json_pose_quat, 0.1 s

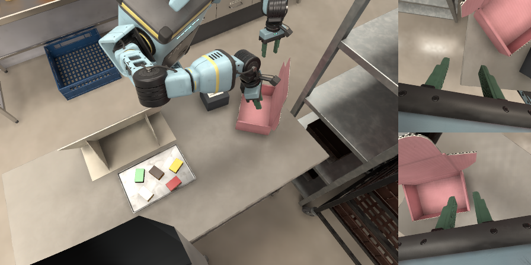R 571 -99 261, 35 15 -92, 39 -92 -1, 30. L 456 247 188, 17 -9 -98, -51 -86 -1, 54. Base. Camera 708 -659 1010, -29 37 -88, 81 58 -2
{"right": {"position": [0.571, -0.099, 0.261], "rotation": [0.041, -0.961, -0.193, -0.192], "gripper": 0.030}, "left": {"position": [0.456, 0.247, 0.188], "rotation": [0.023, 0.960, -0.264, 0.094], "gripper": 0.054}, "base": [0.000, 0.000, 0.000]}

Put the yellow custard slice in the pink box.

{"right": {"position": [0.572, -0.099, 0.261]}, "left": {"position": [0.455, 0.250, 0.190], "rotation": [0.024, 0.955, -0.282, 0.089]}}
